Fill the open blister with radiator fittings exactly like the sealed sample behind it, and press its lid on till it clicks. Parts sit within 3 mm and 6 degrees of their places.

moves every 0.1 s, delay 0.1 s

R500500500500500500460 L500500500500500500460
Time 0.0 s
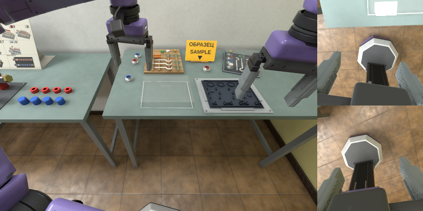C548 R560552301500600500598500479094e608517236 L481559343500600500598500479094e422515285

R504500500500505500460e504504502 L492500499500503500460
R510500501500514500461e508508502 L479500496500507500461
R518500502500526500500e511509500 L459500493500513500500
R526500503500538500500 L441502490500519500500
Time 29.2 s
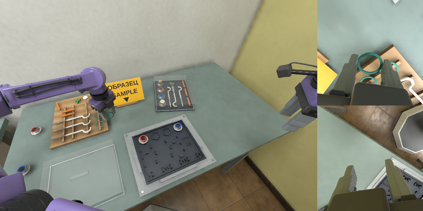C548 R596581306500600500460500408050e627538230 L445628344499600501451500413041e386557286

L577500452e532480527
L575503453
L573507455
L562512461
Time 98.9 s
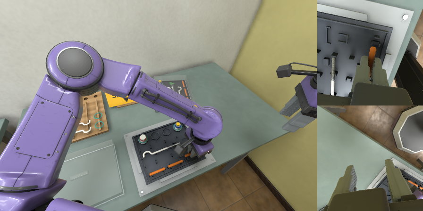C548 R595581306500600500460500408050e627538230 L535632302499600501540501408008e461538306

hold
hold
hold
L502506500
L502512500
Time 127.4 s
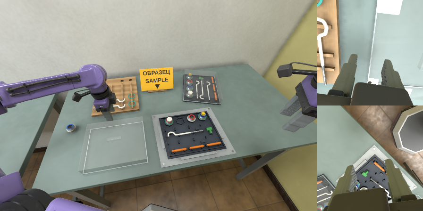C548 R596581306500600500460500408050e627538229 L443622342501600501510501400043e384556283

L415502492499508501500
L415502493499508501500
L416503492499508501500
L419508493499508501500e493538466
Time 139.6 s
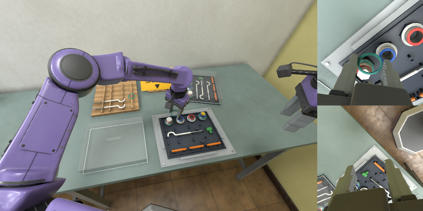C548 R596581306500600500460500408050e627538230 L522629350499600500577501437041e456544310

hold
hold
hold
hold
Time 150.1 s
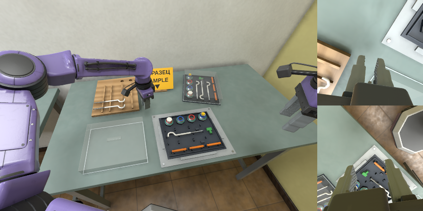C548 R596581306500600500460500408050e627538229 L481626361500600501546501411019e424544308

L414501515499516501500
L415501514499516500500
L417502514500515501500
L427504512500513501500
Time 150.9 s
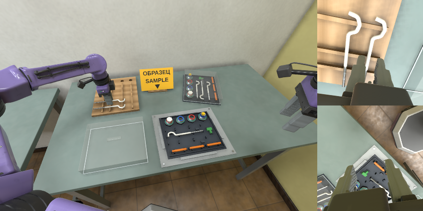C548 R596581306500600500460500408050e627538229 L437628368500600500519500402019e398552297

hold
hold
hold
L500510499500501500500
L500519499
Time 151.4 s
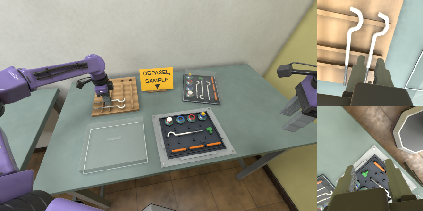C548 R596581306500600500460500408050e627538230 L436628368500600500519500402019e397553297

L500526499
L500525500
L500518500
hold
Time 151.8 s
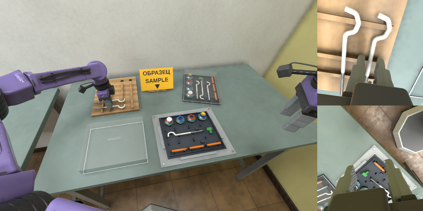C548 R596581306500600500460500408050e627538229 L436635368500600500518500402019e397555298

hold
hold
hold
L500500500500500500481
hold
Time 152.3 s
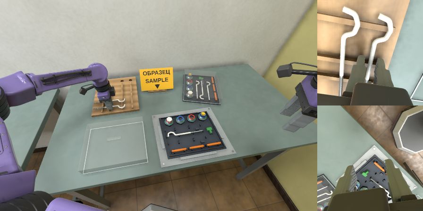C548 R596581306500600500460500408050e627538230 L436637368500600500518500402019e397555298

hold
hold
L501493499
L501481499
L510469496
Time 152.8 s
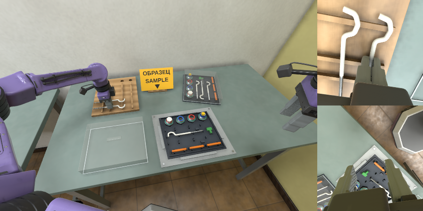C548 R596581306500600500460500408050e627538229 L436637368500600500518500402005e397555298

L525462491e503486498
L544466485
L561476480
L572488476
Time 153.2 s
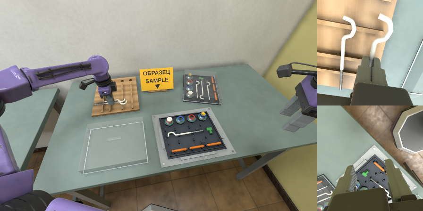C548 R596581306500600500460500408050e627538230 L442627366500600501518501402005e398551297

L578495475e534484516
L579498474e539486518
L580499473e543488518
L580500472e548488517
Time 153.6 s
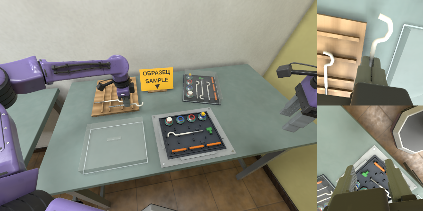C548 R596581306500600500460500408050e627538229 L465623359499600500518501402005e408546302

L581500472e552490515
L581500473e556491513
L581500473e559494511
L580500473e561496508
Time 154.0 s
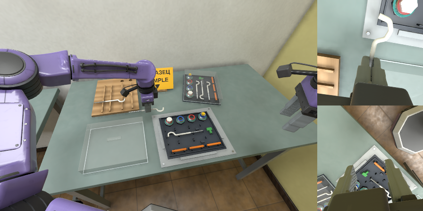C548 R596581306500600500460500408050e627538229 L491623350499600500518500402005e424542308

L580501473500499499500e563500505
L576506474e562505503
L571515476e560512501
L556523481501500499500e550516501
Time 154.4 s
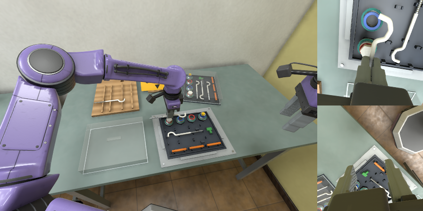C548 R596581306500600500460500408050e627538230 L516624342499600500519500402005e444541310

L538528488
L519523494
L507515499
hold
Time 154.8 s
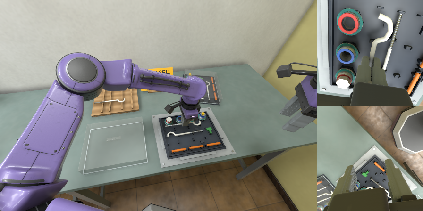C548 R596581306500600500460500408050e627538229 L531632337499600500519501402005e458546310

hold
hold
hold
L500506500
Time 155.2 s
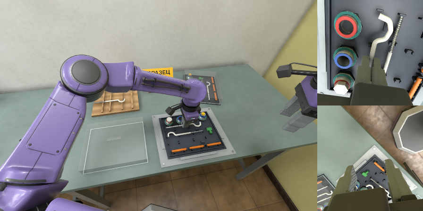C548 R596581306500600500460500408050e627538229 L532633337500600501519501402005e458547311

L499512500
L499516500
L499516500
L500511500
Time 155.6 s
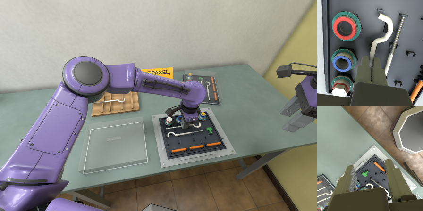C548 R596581306500600500460500408050e627538229 L532636338500600501519501402005e459549311

L500506500
hold
hold
hold
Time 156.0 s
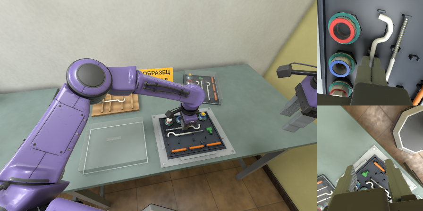C548 R596581306500600500460500408050e627538230 L532639338500600501519501402005e460550311

L499501500500500500510
hold
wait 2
L500497500
L500487500
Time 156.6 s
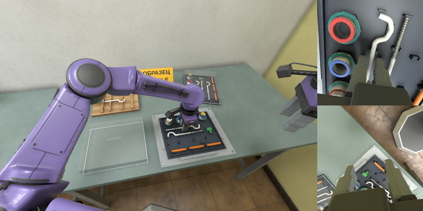C548 R596581306500600500460500408050e627538229 L532639338500600501519501402015e459550311

L498475501
L486466506e482484498
L470465513e468483499
L450473522e454487501
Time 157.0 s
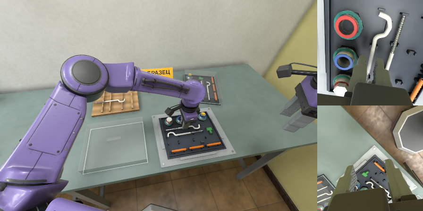C548 R596581306500600500460500408050e627538229 L531633338500600501519501402015e458547310

L436483528499500500503e446491501
L427492532e441497500
L423497533e441501498
L421500533e442505496
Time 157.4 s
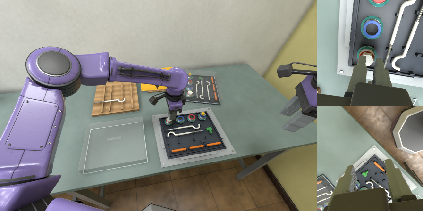C548 R596581306500600500460500408050e627538229 L513626346500600501519501402015e442543311

L421501534e445507493
L421501534e449509491
L421500534e452511489
L421500534
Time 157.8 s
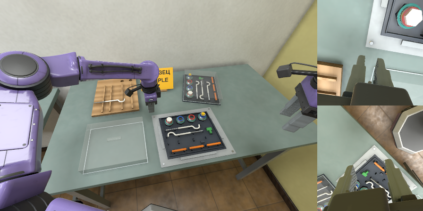C548 R596581306500600500460500408050e627538229 L488626356501600500519500402018e424545309

L421500534
L421500534
L421501534e472515491
L423501533e477516493
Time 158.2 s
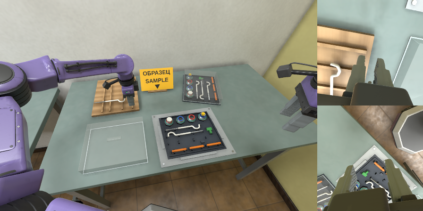C548 R596581306500600500460500408050e627538229 L463626367501600500519500402018e411548305

L428503531e482517495
L442505525
L458507518
L476506510
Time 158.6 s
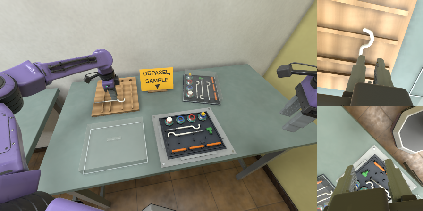C548 R596581306500600500460500408050e627538229 L440627377501600500519500402018e404554303

hold
hold
hold
hold
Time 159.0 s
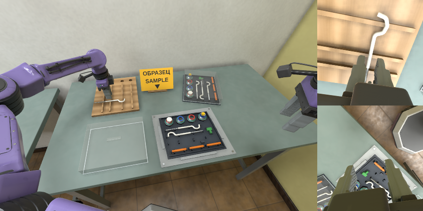C548 R596581306500600500460500408050e627538229 L434628379500600500519500402018e404555303

L501509500
L501519500500501500500
L500525499
L500525500
L500517500
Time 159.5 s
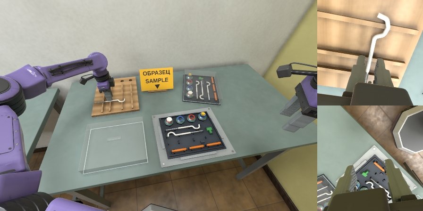C548 R596581306500600500460500408050e627538229 L434634379500600500518500402018e404557304

hold
L500503499
L500501499
hold
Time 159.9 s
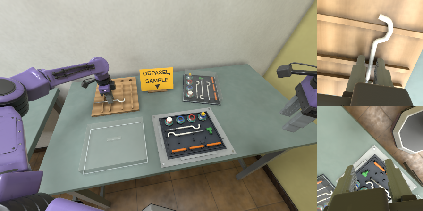C548 R596581306500600500460500408050e627538229 L434637379500600500518500402018e405558304

hold
L500500500500500500481
hold
hold
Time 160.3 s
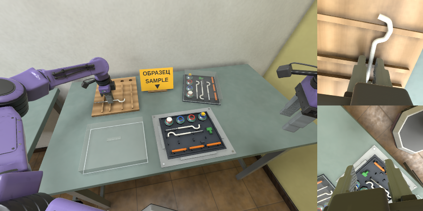C548 R596581306500600500460500408050e627538229 L434637379500600500518500402006e404558304

hold
L500493500
L501480500
L510469494
L524462485e497483494
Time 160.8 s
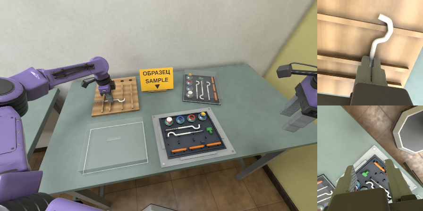C548 R596581306500600500460500408050e627538229 L434635379500600500518500402005e404557304

L542467475e499481493
L556477466e503482496
L567487461e510482500
L572495457e516482503
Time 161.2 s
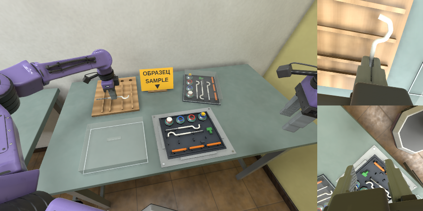C548 R596581306500600500460500408050e627538230 L444625373500600501518501402005e404551302

L574498456e521484506
L574499455e527484508
L574500455e532485510
L575500455e537485510
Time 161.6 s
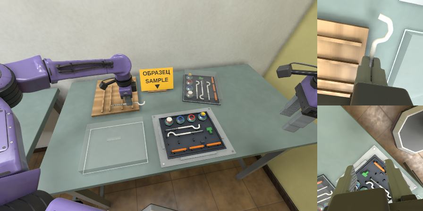C548 R596581306500600500460500408050e627538229 L467623360500600501518501402005e410546303

L575500455e542485510
L574500455e547486509
L574500455500499499500e551488508
L574500455e555490506
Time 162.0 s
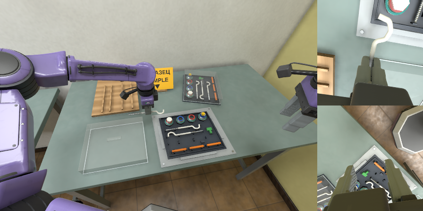C548 R596581306500600500460500408050e627538229 L491623346499600500518501402005e423541307

L574500455e558492503
L574501456e561495501
L571506457e561500499
L566515460
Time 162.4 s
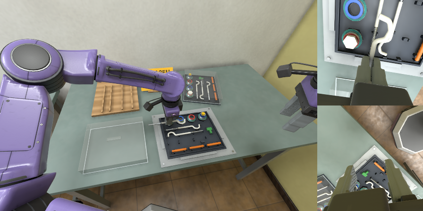C548 R596581306500600500460500408050e627538230 L515623333500600501519501402005e441538308

L553523468
L535527479
L519523489
L507515496
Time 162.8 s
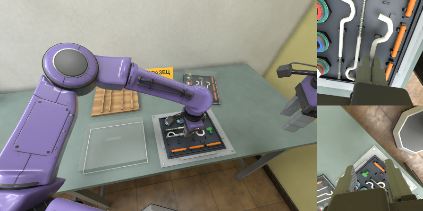C548 R596581306500600500460500408050e627538230 L533629322499600500519501402005e457540308

L502507499
hold
hold
hold
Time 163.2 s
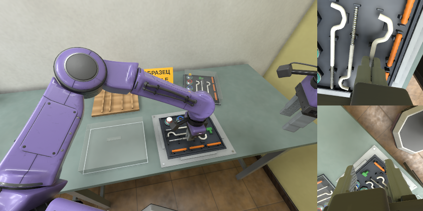C548 R596581306500600500460500408050e627538229 L535633321500600501519500402005e460542308

L500506501
L500512501
L500517501
L501516500e503511504
